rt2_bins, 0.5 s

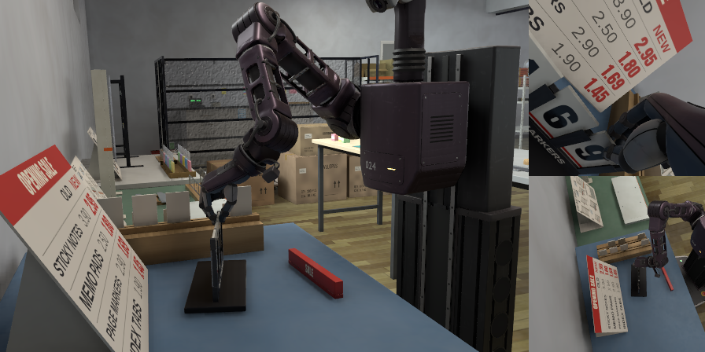R 462 -78 118, -7 -30 -95, 89 -46 8, 0, tips 13 33 104, 20 44 106, 5 45 105, -8 35 47, -18 35 43. Base. Camera 827 753 355, -48 -86 -17, -87 50 -3

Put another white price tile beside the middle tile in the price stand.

0 128 128 127 128 128 128 202 128 116 130 129 139 129 128 138 129 128 127 132 128 127 131 128 128 128
